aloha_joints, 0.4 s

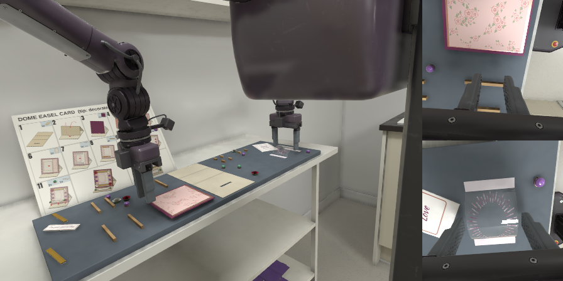R joints 96 75 -123 98 -63 -3 23, 409 -425 948, 0 0 -100, -100 0 0, 78. L joints 100 44 -124 119 -61 -6 72, 378 170 980, 0 -3 -100, -100 0 0, 30. Torso joints 865. Base. Camera -128 386 1221, 75 -62 -24, -65 -75 -8
[1.750, 0.764, -2.162, 2.085, -1.073, -0.103, 1.259, 0.27, 1.679, 1.306, -2.151, 1.719, -1.092, -0.045, 0.397, 0.71, 0.865, 0.000, 0.000, 0.000]

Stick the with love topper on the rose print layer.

[1.752, 0.765, -2.161, 2.089, -1.074, -0.103, 1.261, 0.27, 1.607, 1.291, -2.118, 1.695, -1.055, -0.056, 0.391, 0.71, 0.864, 0.000, 0.000, 0.000]
